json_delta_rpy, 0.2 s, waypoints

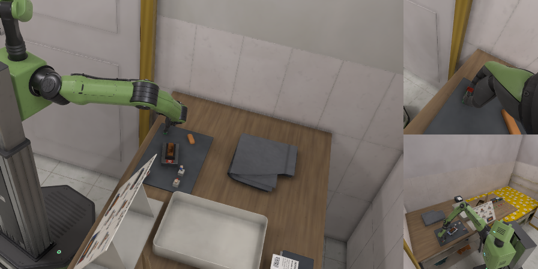R 456 -403 33, -11 24 -96, 91 41 0, 14, tips 15 27 125, 15 69 126, 6 43 67, -10 40 60. Camera -732 -1204 1312, 66 34 -67, 54 -83 11

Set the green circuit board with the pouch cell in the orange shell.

{"arm": {"position": {"x": 0.1, "y": -0.3, "z": 6.4}, "rotation": {"roll": -0.1, "pitch": 0.0, "yaw": -0.1}, "grip": 0.00, "thumb": {"thumb_x": -0.1, "thumb_y": 6.8, "thumb_z": -0.9}, "index": {"index_x": 0.5, "index_y": -6.3, "index_z": -1.1}, "middle": {"middle_x": 0.0, "middle_y": 1.0, "middle_z": -1.2}, "ring": {"ring_x": 0.0, "ring_y": 0.5, "ring_z": -0.4}}}
